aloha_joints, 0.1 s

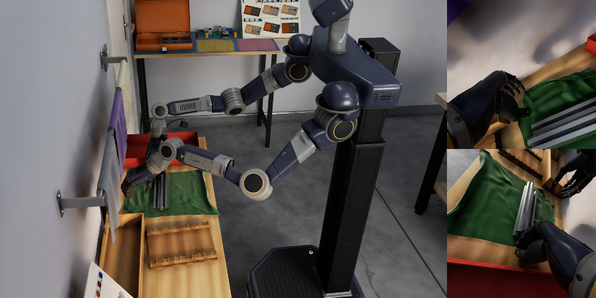R joints 15 57 -41 38 60 -79 -69, 609 -152 17, -7 -15 -99, 25 95 -17, 3, tips 15 38 124, 21 55 125, 4 56 125, -13 57 121, -27 59 109. L joints 10 56 -54 54 27 -56 38, 691 52 78, 5 -16 -99, -100 0 -5, 40, tips 15 -19 125, 21 -74 126, 4 -74 126, -12 -75 122, -28 -77 109. Torso joints 594. Base. Camera 557 1322 1057, -11 -83 -54, -99 12 1
[0.171, 0.986, -0.944, 0.948, 0.467, -0.981, 0.668, 0.42, 0.015, -0.019, 0.125, 0.021, -0.074, 0.126, 0.004, -0.074, 0.126, -0.012, -0.075, 0.122, -0.028, -0.077, 0.109, 0.267, 0.995, -0.716, 0.660, 1.039, -1.370, -1.209, 0.03, 0.015, 0.038, 0.124, 0.021, 0.055, 0.125, 0.004, 0.056, 0.125, -0.013, 0.057, 0.121, -0.027, 0.059, 0.109, 0.594, 0.000, 0.000, 0.000]

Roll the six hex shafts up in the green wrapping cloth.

[0.170, 0.986, -0.944, 0.948, 0.466, -0.980, 0.668, 0.42, 0.015, -0.019, 0.125, 0.021, -0.074, 0.126, 0.004, -0.075, 0.125, -0.012, -0.075, 0.121, -0.028, -0.077, 0.109, 0.256, 0.991, -0.716, 0.670, 1.034, -1.366, -1.189, 0.05, 0.014, 0.037, 0.125, 0.021, 0.057, 0.126, 0.004, 0.056, 0.125, -0.013, 0.057, 0.121, -0.027, 0.059, 0.109, 0.594, 0.000, 0.000, 0.000]
